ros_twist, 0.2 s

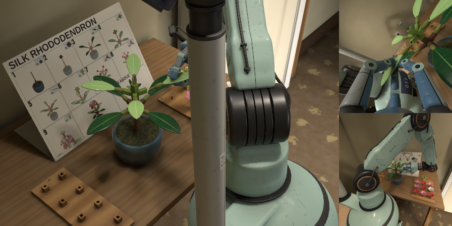R 276 -92 246, -13 98 -13, 0 -13 -99, 0, tips 0 -9 145, 2 5 143, -8 2 146. Base. Camera -371 667 1016, 49 -56 -66, -75 -66 0

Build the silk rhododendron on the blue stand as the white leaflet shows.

twist: {linear: {x: 0.000, y: 0.000, z: 0.000}, angular: {x: 0.03, y: -0.03, z: 0.04}}
gripper: {position: 0.016}
thumb: {thumb_x: 0.000, thumb_y: 0.000, thumb_z: 0.000}
index: {index_x: 0.000, index_y: 0.000, index_z: 0.000}
middle: {middle_x: 0.000, middle_y: 0.005, middle_z: 0.000}
cmd_vel: {linear: {x: 0.000, y: 0.000}, angular: {z: 0.00}}
